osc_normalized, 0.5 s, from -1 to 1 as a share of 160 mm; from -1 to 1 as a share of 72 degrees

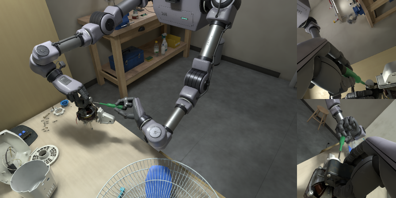R 630 -75 254, -5 19 -98, -32 93 19, 37, tips 16 13 124, 22 63 125, 5 67 125, -12 43 55, -28 40 51. L 543 57 244, 46 -89 1, 87 44 -23, 5, tips 17 -34 123, 21 -58 126, 5 -51 122, -12 -43 56, -28 -41 50. Base. Camera 889 581 797, -54 -53 -65, -67 74 -4

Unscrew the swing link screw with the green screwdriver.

[0.000, 0.000, 0.000, 0.000, 0.000, 0.000, 0.54, 0.000, 0.000, 0.000, 0.000, 0.000, 0.000, 0.000, 0.000, 0.000, 0.000, 0.000, 0.000, 0.000, 0.000, 0.000, -0.015, -0.015, 0.017, -0.252, 0.471, 0.048, 1.00, 0.000, 0.000, 0.000, 0.000, 0.000, 0.000, 0.000, 0.000, 0.000, 0.000, 0.000, 0.000, 0.000, 0.000, 0.000, 0.000, 0.000, 0.000]
